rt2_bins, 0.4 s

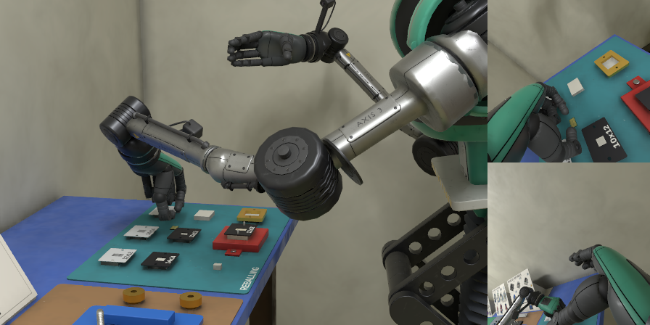R 399 -293 283, 22 97 -14, 97 -19 17, 96, tips 15 -12 123, 21 106 124, 4 106 125, -13 107 122, -28 104 102. L 519 5 23, -11 -2 -99, 10 99 -3, 11, tips 18 -28 106, 18 -66 108, 6 -43 74, -10 -41 66, -21 -39 59. Camera 236 1215 420, 13 -96 -24, -99 -13 -1

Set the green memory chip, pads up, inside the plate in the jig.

0 128 128 128 128 128 128 0 128 128 128 128 128 128 128 128 128 128 128 128 128 128 128 130 122 116 128 128 128 225 128 128 128 128 128 128 128 128 128 128 128 128 128 128 128
